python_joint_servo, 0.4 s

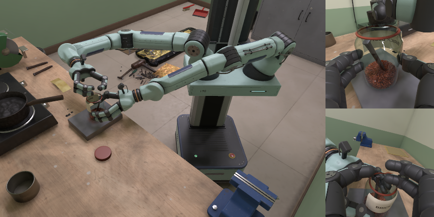R joints 114 79 109 75 -49 93 -27, 399 -699 176, 80 58 -16, 60 -78 17, 19, tips 0 -21 159, 15 19 160, -15 20 160. L joints -56 97 22 39 127 9 -78, 409 -711 81, 17 -95 -26, -98 -18 0, 70, tips 0 48 176, 15 -44 178, -15 -45 178. Torso joints 494. Camera 1214 -473 835, -73 5 -68, 4 100 4
right.servo_j([1.992, 1.381, 1.899, 1.314, -0.855, 1.622, -0.470])
right.gripper.move(0.019)
right.move_thumb(0.000, -0.021, 0.159)
right.move_index(0.015, 0.019, 0.160)
right.move_middle(-0.015, 0.020, 0.160)
left.servo_j([-0.982, 1.690, 0.389, 0.673, 2.209, 0.153, -1.356])
left.gripper.move(0.070)
left.move_thumb(0.000, 0.048, 0.176)
left.move_index(0.015, -0.044, 0.178)
left.move_middle(-0.015, -0.045, 0.178)
torso.move(0.494)

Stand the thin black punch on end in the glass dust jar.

right.servo_j([1.999, 1.352, 1.907, 1.291, -0.850, 1.654, -0.477])
right.gripper.move(0.033)
right.move_thumb(0.000, -0.030, 0.159)
right.move_index(0.015, 0.029, 0.160)
right.move_middle(-0.015, 0.028, 0.160)
left.servo_j([-0.981, 1.693, 0.395, 0.668, 2.203, 0.149, -1.354])
left.gripper.move(0.058)
left.move_thumb(0.000, 0.049, 0.176)
left.move_index(0.015, -0.045, 0.178)
left.move_middle(-0.015, -0.047, 0.178)
